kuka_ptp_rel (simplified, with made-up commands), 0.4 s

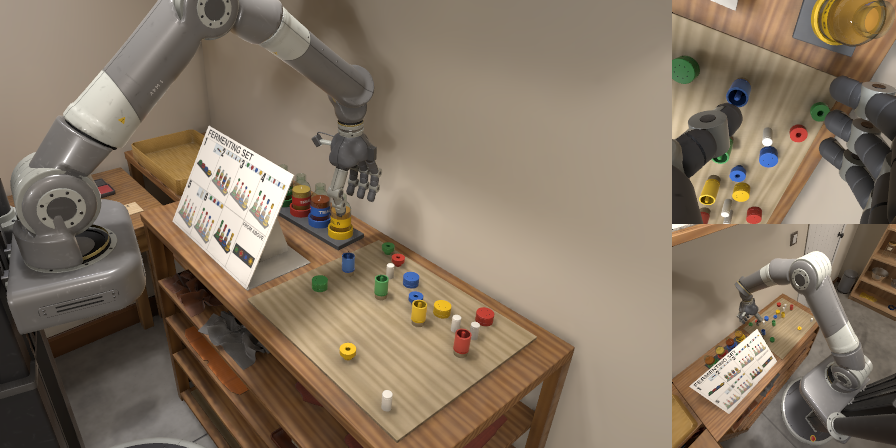R joints -7 40 8 88 -21 58 -31, 673 144 185, 5 3 -100, 85 53 6, 71, tips 0 -48 176, 30 45 178, 0 46 178, -30 45 178. Torso joints 810. Base. Camera 140 -897 796, 37 78 -50, 91 -42 1

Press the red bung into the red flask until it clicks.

PTP_REL {A1 1.31, A2 -0.38, A3 -0.24, A4 2.11, A5 0.41, A6 -2.12, A7 -0.62}
GRIP(70.4)
